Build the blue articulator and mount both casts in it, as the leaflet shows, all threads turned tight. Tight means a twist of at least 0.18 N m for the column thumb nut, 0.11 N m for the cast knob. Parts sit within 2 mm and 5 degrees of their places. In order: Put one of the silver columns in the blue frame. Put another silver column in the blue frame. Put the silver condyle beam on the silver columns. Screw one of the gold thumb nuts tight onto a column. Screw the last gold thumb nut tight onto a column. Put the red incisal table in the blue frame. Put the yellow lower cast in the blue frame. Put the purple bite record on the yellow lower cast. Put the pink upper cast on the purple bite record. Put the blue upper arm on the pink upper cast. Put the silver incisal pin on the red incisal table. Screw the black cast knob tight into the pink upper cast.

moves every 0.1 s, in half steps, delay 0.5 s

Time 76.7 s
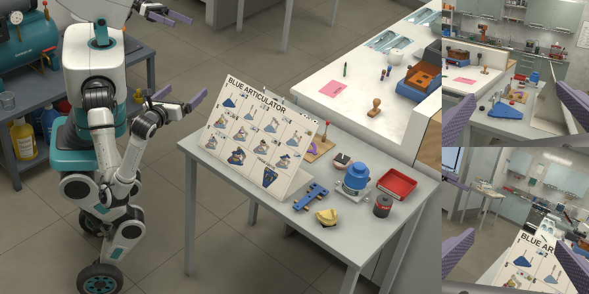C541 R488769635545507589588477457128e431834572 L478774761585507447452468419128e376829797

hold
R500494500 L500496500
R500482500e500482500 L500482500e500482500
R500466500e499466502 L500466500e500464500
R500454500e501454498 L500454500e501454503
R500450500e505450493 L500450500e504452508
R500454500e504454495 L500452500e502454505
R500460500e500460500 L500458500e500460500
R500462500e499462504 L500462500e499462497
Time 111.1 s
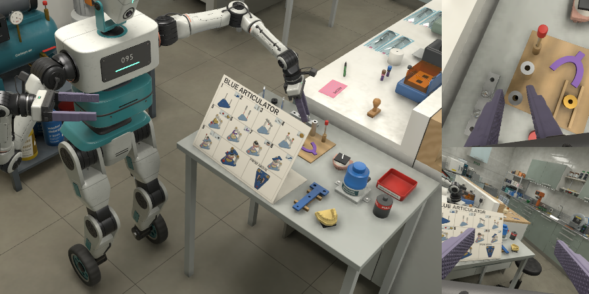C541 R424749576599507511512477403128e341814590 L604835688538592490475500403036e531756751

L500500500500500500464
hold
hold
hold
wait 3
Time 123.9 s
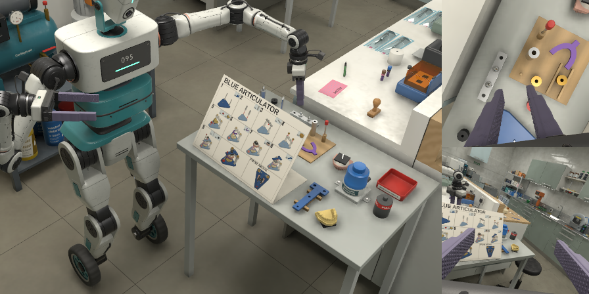C541 R424749576599507511512477403128e341814590 L599819692520598493482497402037e532753749

L503506499499500497500
L500502500
hold
L500502500
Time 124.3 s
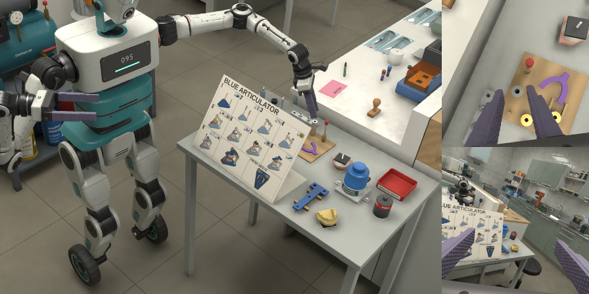C541 R424749576599507511512477403128e341814590 L611825680537592491476500403037e535754742

L501514503
L501530503
L502538501
L502538501
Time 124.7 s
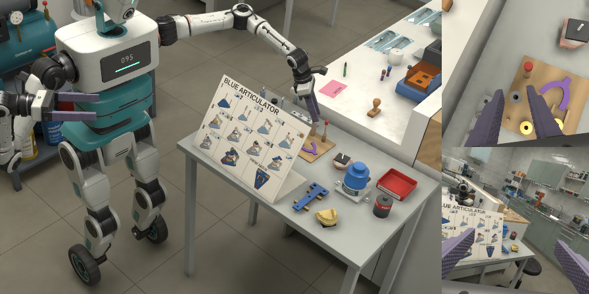C541 R424749576599507511512477403128e341814590 L613827679540591491476500403037e536754741

L500534500
L500528500
L500514500
L500504500
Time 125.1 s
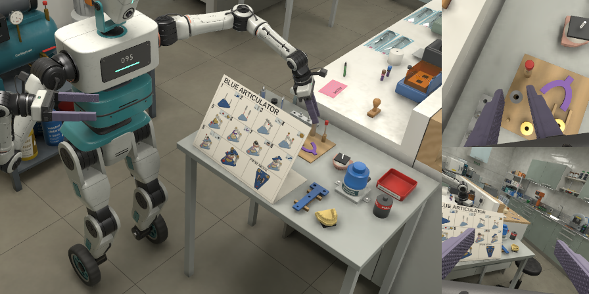C541 R424749576599507511512477403128e341814590 L613830680540591491476500403037e536755740

L500500500
hold
L500500500500500500464
hold
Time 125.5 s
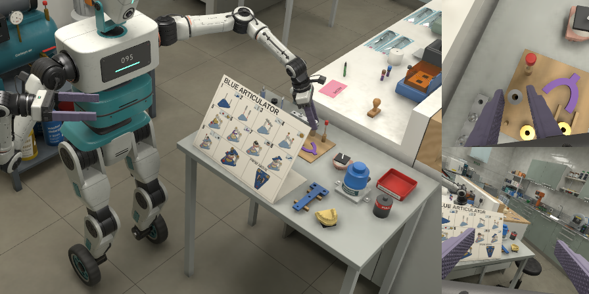C541 R424749576599507511512477403128e341814590 L613837680540591490476500403037e536757739

hold
hold
hold
hold
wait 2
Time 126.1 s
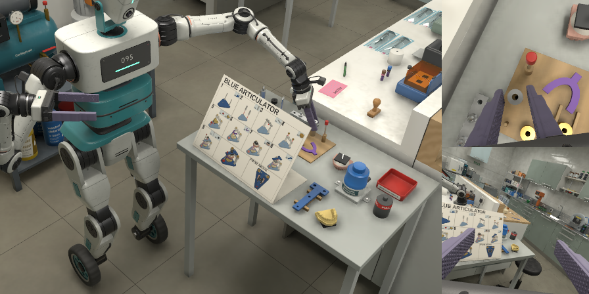C541 R424749576599507511512477403128e341814590 L613838680540591491476500403037e536757739

L500492500
L500482500
L500478500
L500480500
L500478500
L499476502
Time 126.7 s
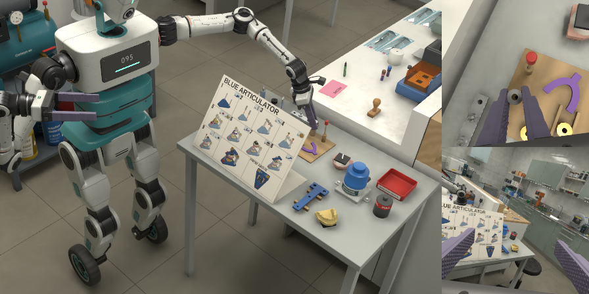C541 R424749576599507511512477403128e341814590 L613838680540591491476500403020e536757739

L493468508499496502500
L484458515499492502500
L468450529499484502500
L454446545501476503500
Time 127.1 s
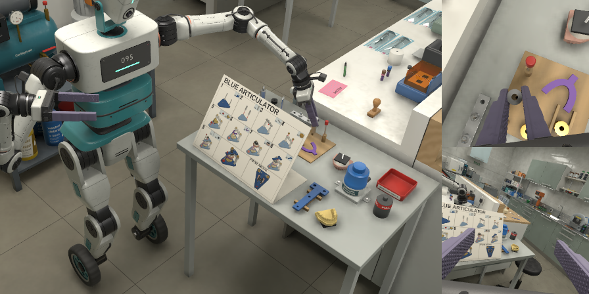C541 R424749576599507511512477403128e341814590 L613834680540591490476500403020e536756740

L444446556501472503500
L435450562502468501500
L432456567502466501500
L432460567500466500500
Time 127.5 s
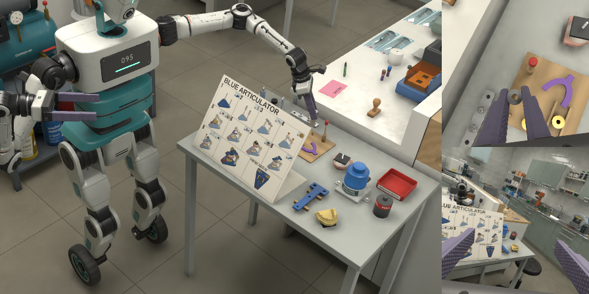C541 R424749576599507511512477403128e341814590 L610826682539591492481500402020e535755743

L435472564500468500500
L444486556502470501500
L461506539502478501500
L475520523502488501500
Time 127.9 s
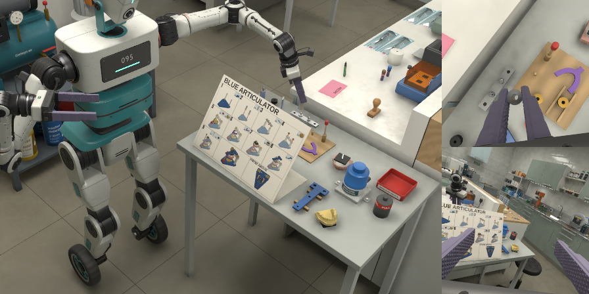C541 R424749576599507511512477403128e341814590 L598814695540592501503500400020e529755754

L490516511
L497506503
hold
hold
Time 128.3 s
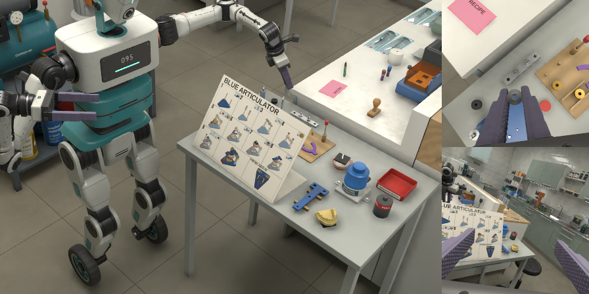C541 R424749576599507511512477403128e341814590 L585809708540591510525500403020e521758765

L502508501
L504516499
L504518499498500499500
L500518500
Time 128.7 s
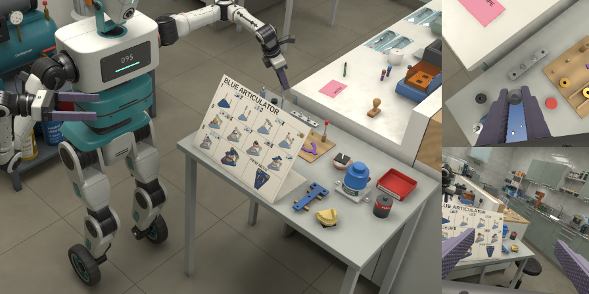C541 R424749576599507511512477403128e341814590 L583812710539591512528500404020e519759767

L500516500
L500514500
L500508500
hold
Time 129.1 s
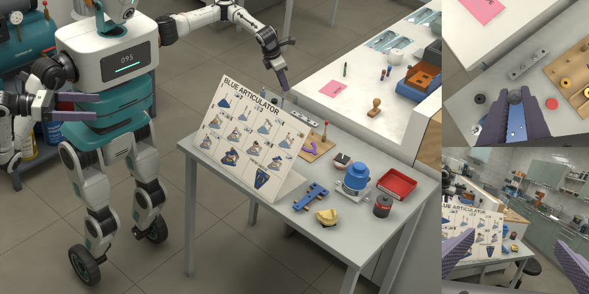C541 R424749576599507511512477403128e341814590 L583814710539591512528500404020e519759767

L500508500
hold
L500506500
L500502500
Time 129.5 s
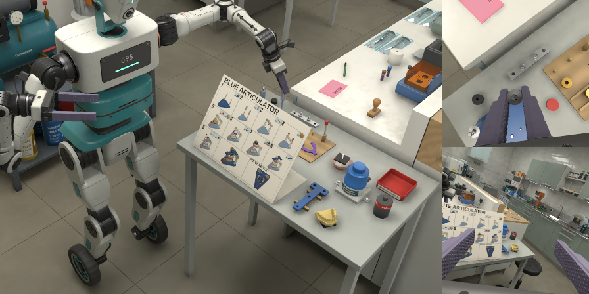C541 R424749576599507511512477403128e341814590 L583817710540591511528500404020e519759767

L500496500
hold
L498496499
L498500499
L500506500
L500508500
L500506500
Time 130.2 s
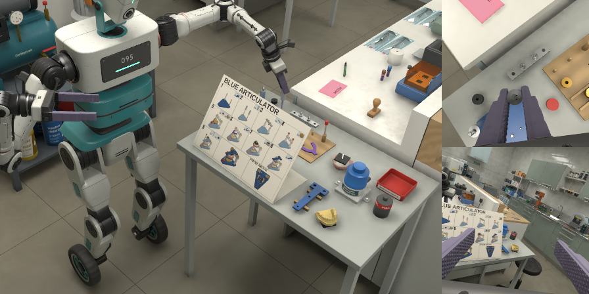C541 R424749576599507511512477403128e341814590 L583816710539591511528500404020e519759767

hold
L500508500499500502500
hold
hold
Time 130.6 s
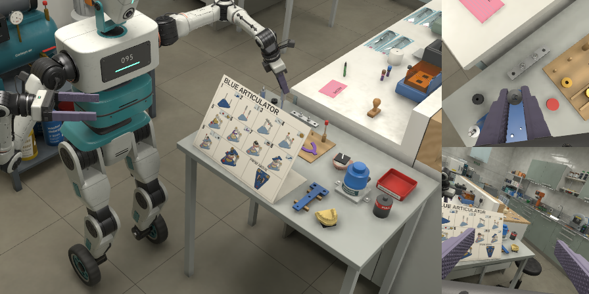C541 R424749576599507511512477403128e341814590 L583817710540591511528500404020e519759767

L500502500
L500496500
L500494500
hold
L501502498
L501506498
L500508500
L500506500
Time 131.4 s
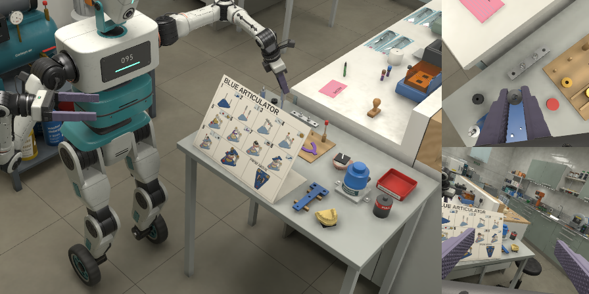C541 R424749576599507511512477403128e341814590 L583817710539591511528500404020e519759767

hold
hold
L500500500
L500496500
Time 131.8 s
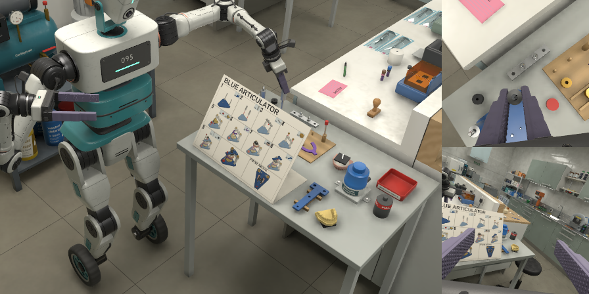C541 R424749576599507511512477403128e341814590 L583817710539591511528500404020e519759767

L500494500
hold
L499500502
L500506500
L500508500
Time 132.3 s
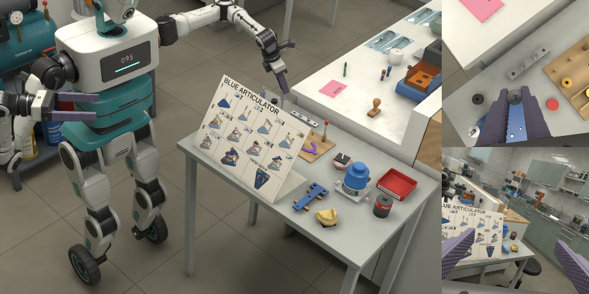C541 R424749576599507511512477403128e341814590 L583817710539591511528500404020e519759767

L500508500
hold
hold
hold
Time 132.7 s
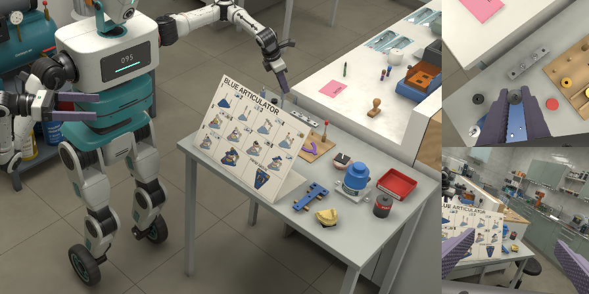C541 R424749576599507511512477403128e341814590 L583816710539591511528500404020e519759767

L500516500
L500532500
L500540500
L500540500
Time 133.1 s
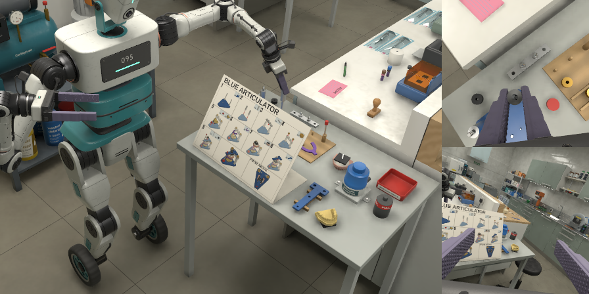C541 R424749576599507511512477403128e341814590 L583818710539591511528500404020e519759767

L500542500
L500540500
L500538500
L500532500
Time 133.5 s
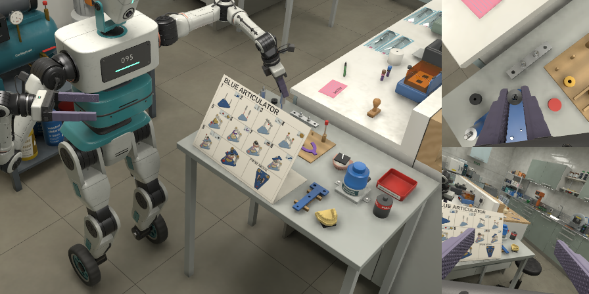C541 R424749576599507511512477403128e341814590 L583822710539591511528500404020e519759767

L500524500
L498516499
L498508499
hold
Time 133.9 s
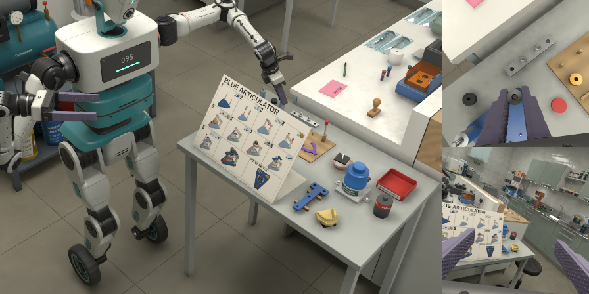C541 R424749576599507511512477403128e341814590 L583831710539591511528500404020e519759767

hold
L500500500500500500518
hold
hold
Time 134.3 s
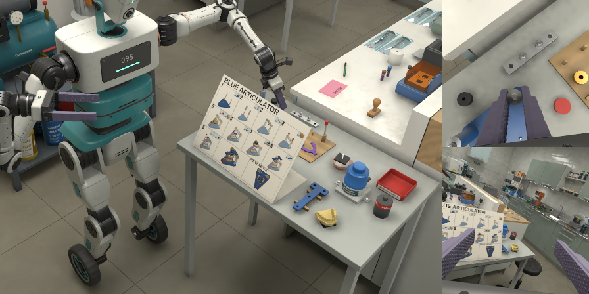C541 R424749576599507511512477403128e341814590 L583836710539591511528500404020e520759766

hold
hold
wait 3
L500476500
L500452500500498500500
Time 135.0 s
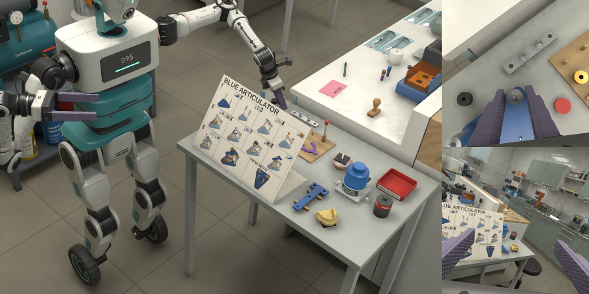C541 R424749576599507511512477403128e341814590 L583836710539591511528500404038e520759766

L501438498497496501500
L504434499492488499500
L515438499479468499500
L522450497468448499500
L527468495462438499500
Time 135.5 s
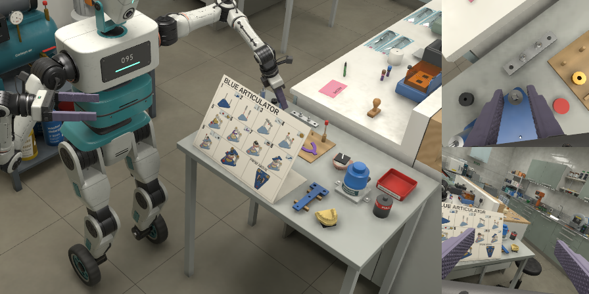C541 R424749576599507511512477403128e341814590 L583834710539591511528500404038e520759767

L529482496460436500500
L529488496461434503500
L527492495463434504500
L527498495462436506500
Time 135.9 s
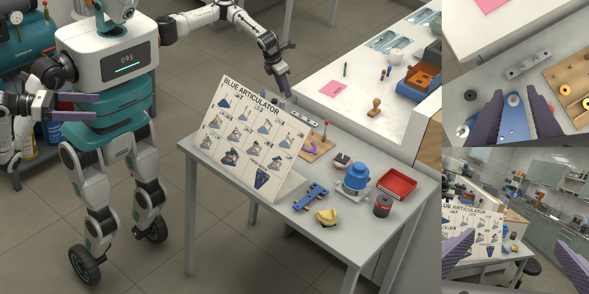C541 R424749576599507511512477403128e341814590 L585819710538592507544489411038e519759768

L527500497461436507500
L527502497462436510500
L527506495464436511500
L527514495464434513500
